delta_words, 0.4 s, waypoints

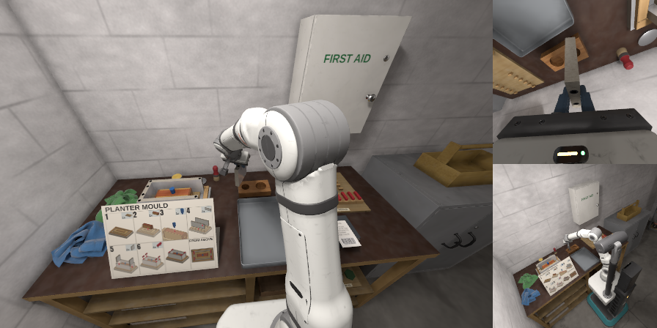R -27 456 624, 19 82 53, -95 0 33, 19. Base. Head -5 36. Camera 704, 0 59 81, 100 0 0

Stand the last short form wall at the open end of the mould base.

R left 158 near 25 ccw 17 close 19
